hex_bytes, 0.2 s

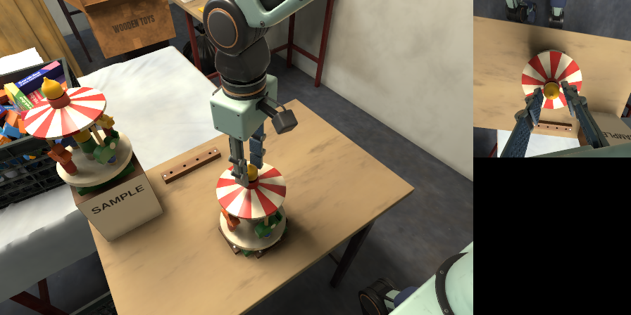R -7 430 355, 0 100 0, -56 0 -83, 40. Base. Camera 656, -5 75 66, 100 7 0

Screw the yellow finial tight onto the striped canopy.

7FD7FD7FE8007FF338B62800800800
